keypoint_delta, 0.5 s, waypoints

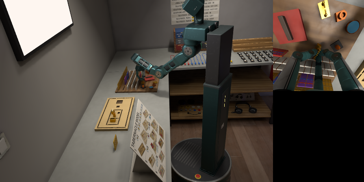R -54 923 1885, 0 100 0, -48 0 -88, 2, tips 0 -12 152, 6 4 152, -7 4 152. Base. Camera 992, -6 48 87, 99 11 0

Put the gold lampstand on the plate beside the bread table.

R499475498497500497502500504t500509495i493494495m511493493 B500500500
